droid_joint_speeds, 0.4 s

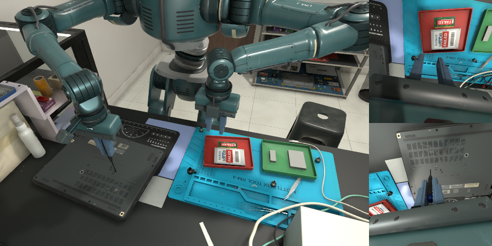R joints 90 14 -99 77 -87 81 57, 506 -32 149, -1 0 -100, 9 -100 0, 10. L joints 100 61 -112 132 -95 77 -112, 329 224 150, -1 0 -100, 4 100 0, 28. Torso joints 413. Base. Camera 824 327 625, -69 -28 -67, -35 94 -3

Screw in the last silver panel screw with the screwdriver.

[-0.04, -0.14, 0.05, -0.12, -0.03, 0.03, -2.22, 1.00, 0.00, 0.00, 0.00, 0.00, 0.00, 0.00, 0.00, 0.75, 0.000, 0.000, 0.000, 0.000]
